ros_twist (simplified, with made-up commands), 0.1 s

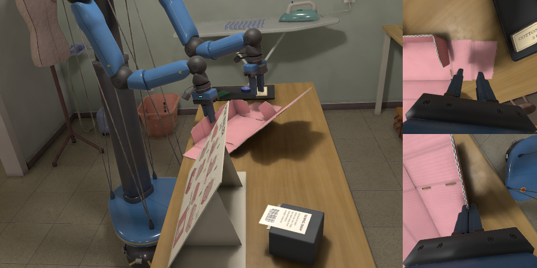R 492 -23 51, 19 1 -98, -98 -3 -19, 6. L 564 214 99, 8 -3 -100, 18 98 -2, 32. Base. Camera 1402 -1095 749, -59 65 -48, 77 63 -10

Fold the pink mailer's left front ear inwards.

right_twist: {linear: {x: 0.000, y: 0.000, z: 0.000}, angular: {x: 0.00, y: 0.00, z: 0.00}}
right_gripper: {position: 0.000}
left_twist: {linear: {x: -0.034, y: 0.113, z: -0.146}, angular: {x: -0.09, y: 0.16, z: 0.50}}
left_gripper: {position: 0.072}
cmd_vel: {linear: {x: 0.000, y: 0.000}, angular: {z: 0.00}}
